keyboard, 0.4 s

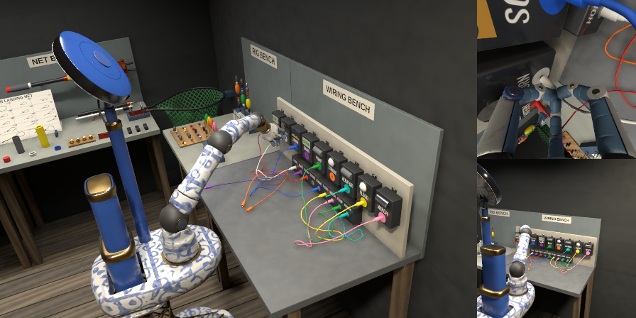R 106 945 1854, 41 73 55, -84 53 -8, 0, tips 0 -7 131, 8 3 135, -8 3 134. Base. Camera 1930, -5 49 87, 99 10 0

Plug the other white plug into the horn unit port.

> d6 w3 z6
